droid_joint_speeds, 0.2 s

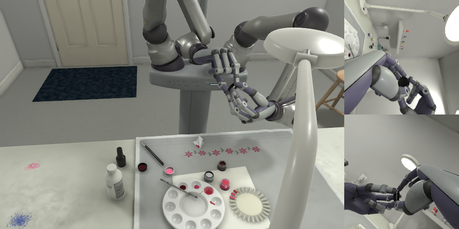R joints -37 38 128 12 -71 -27, 553 52 1016, 78 30 -55, 46 32 83, 7, tips 17 29 137, 24 73 138, 6 32 79, -11 28 71. L joints 10 56 111 -79 -90 131, 562 69 1005, -22 -75 62, -88 43 20, 26, tips 17 -29 137, 24 -71 138, 5 -72 137, -11 -27 74. Camera 1174 -88 1372, -80 -3 -60, -4 100 1

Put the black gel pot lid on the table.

[0.00, 0.00, 0.00, 0.00, 0.00, 0.00, 0.92, -0.002, -0.017, 0.002, 0.003, 0.027, 0.003, 0.000, 0.000, 0.000, 0.000, 0.000, 0.000, 0.00, 0.00, 0.00, 0.00, 0.00, 0.00, 0.89, 0.000, 0.000, 0.000, 0.000, 0.000, 0.000, 0.000, 0.000, 0.000, 0.000, -0.003, -0.007]
